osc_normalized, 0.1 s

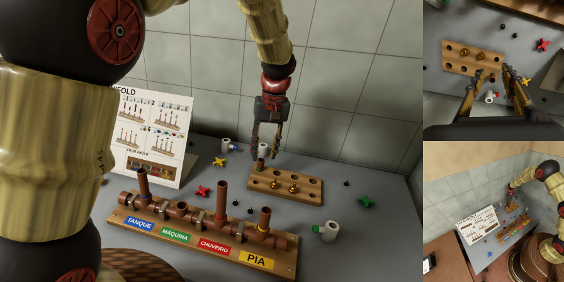R 549 -364 135, -2 1 -100, 8 100 1, 44. Base. Camera -118 -166 638, 82 -4 -57, -4 -100 2

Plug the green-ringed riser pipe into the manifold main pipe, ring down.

[0.084, -0.015, -0.044, 0.000, 0.000, 0.000, 0.34, 0.000, 0.000, 0.000]
